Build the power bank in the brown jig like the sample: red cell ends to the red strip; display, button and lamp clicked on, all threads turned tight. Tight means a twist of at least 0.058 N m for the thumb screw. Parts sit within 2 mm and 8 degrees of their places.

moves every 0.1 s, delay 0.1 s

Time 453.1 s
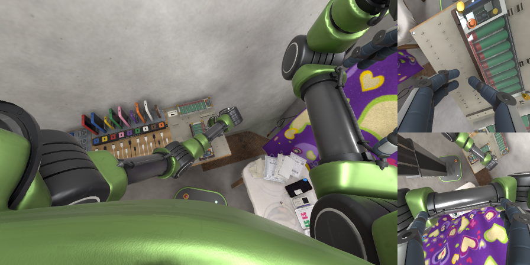C566 R558548284500600500517500599126t500425646i512574647m488574647e564573328 L519724348501600499402501518015t500517645i512484647m488484647e477642287 E510566

L484498507507443492500
L480498507508433487500
L479498508508430485500
L479498509503429486500
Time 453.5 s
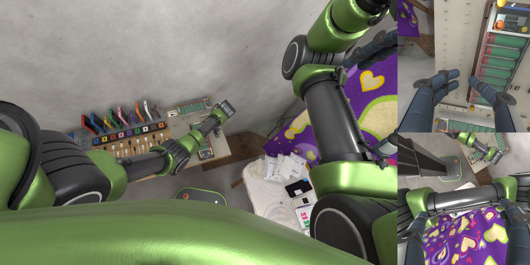C566 R558548283500600500517500599126t500425646i512574647m488574647e564573328 L514723351510599512415515450015t500517645i512484647m488484647e471644287 E510566

L480499510498429489500
L481499511490429493500
L482499512485429498500
L482498512482429501500
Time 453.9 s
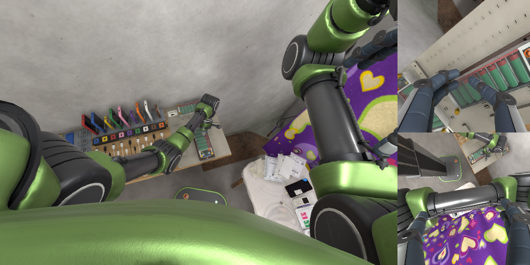C566 R558548283500600500517500599126t500425646i512574647m488574647e564573329 L507723356507599511492512401015t500517645i512484647m488484647e466644291 E510566

L482498512483428503500
L481498510488428502500
L481498509493428501500
L481498508497428500500
